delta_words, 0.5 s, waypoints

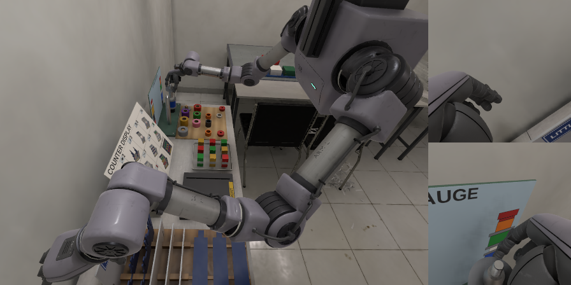R -211 633 1145, -24 94 -24, -64 3 76, 34, tips 15 12 125, 23 77 125, 5 45 63, -12 42 56, -28 40 51. L -218 486 158, 0 100 2, 100 0 2, 96, tips 15 12 123, 26 -105 124, 5 -106 125, -16 -106 122, -40 -102 103. Base. Camera 1633, 5 68 74, 100 -7 0

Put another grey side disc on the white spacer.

R down 46 tipaway 0 close 15t501515498i499487498m500500500r500499501l500500500 L up 1 B500500500
